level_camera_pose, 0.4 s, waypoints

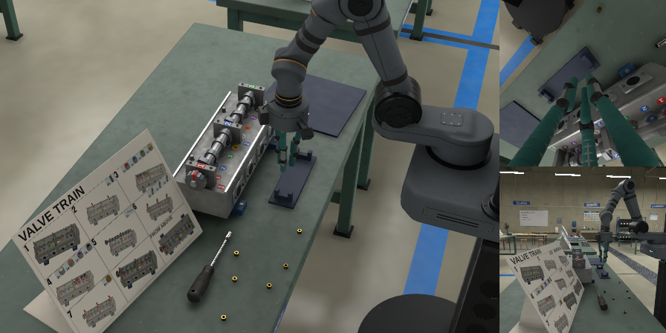R 98 1205 1393, 0 100 2, -31 2 -95, 20. Base. Camera 1320, 0 66 75, 100 -1 0
R524801598500600502469502405020 B500500500

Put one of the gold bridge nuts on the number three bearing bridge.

R533817566500600501515501401020
